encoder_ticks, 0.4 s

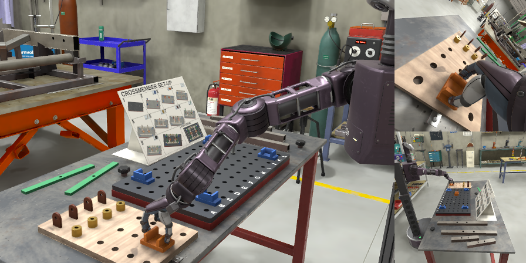R joints 73 -7 -103 54 45 -78 105, 583 75 27, 0 0 -100, 86 -50 0, 43, tips 13 10 105, 20 66 105, 6 66 105, -8 34 53, -18 33 48. Torso joints 693. Base. Camera 465 978 588, 3 -95 -31, -100 -4 3
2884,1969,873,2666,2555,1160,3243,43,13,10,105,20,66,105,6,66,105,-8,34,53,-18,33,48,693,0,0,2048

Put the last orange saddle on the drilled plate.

2933,1989,877,2729,2590,1121,3251,27,14,34,100,19,53,103,4,54,102,-8,34,51,-18,33,46,694,0,0,2048
